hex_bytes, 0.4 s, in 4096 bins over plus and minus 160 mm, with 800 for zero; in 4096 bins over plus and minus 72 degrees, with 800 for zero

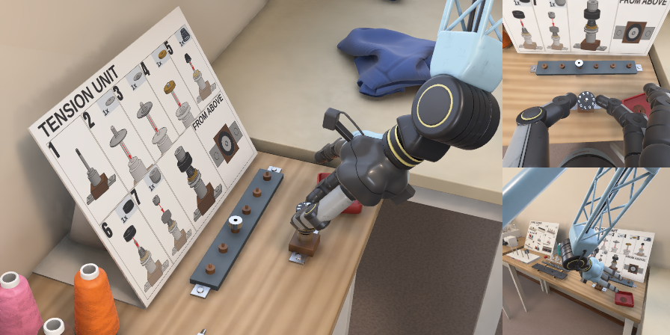R 101 696 883, -59 76 27, 42 0 91, 32, tips 0 -28 176, 30 105 170, 0 27 178, -30 105 171. Camera 778, 1 58 82, 100 -2 0

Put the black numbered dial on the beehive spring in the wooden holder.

7FD800803800800800BCF8007D08028008397E180082E8038008387E7
